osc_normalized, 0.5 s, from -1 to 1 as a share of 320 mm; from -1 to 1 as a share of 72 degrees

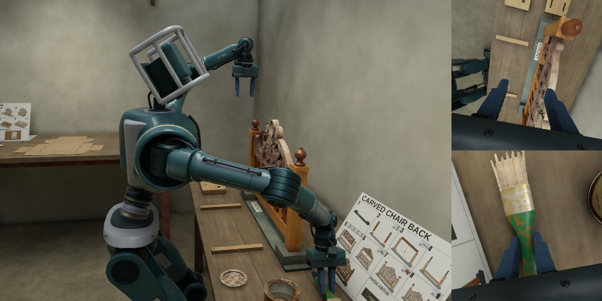R 517 -303 742, -1 -31 -95, -100 0 1, 20. L 399 371 1261, 0 0 -100, 100 0 0, 54. Base. Camera 42 -1113 1419, 18 95 -27, 98 -18 2

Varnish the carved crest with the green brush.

[-0.011, -0.083, 0.117, -0.034, 0.295, 0.298, 1.00, 0.000, 0.000, 0.000, 0.000, 0.000, 0.000, 0.03, 0.000, 0.000, 0.000]
